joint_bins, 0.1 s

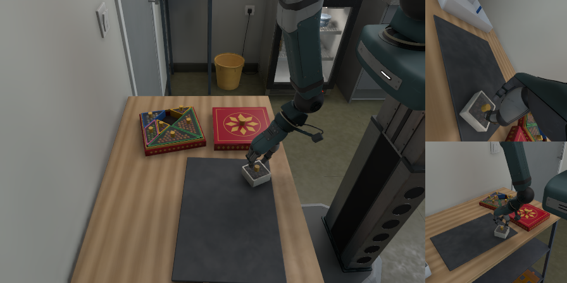R joints -11 67 133 -59 -15, 412 77 913, 9 -14 -99, 92 40 2, 15, tips 16 26 125, 15 68 126, 6 43 74. Torso joints 880. Base. Camera 604 692 1564, -6 -74 -67, -100 7 2

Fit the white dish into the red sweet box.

128 131 126 127 128 32 128 131 128 128 126 128 128 128 128 128 128 128 128
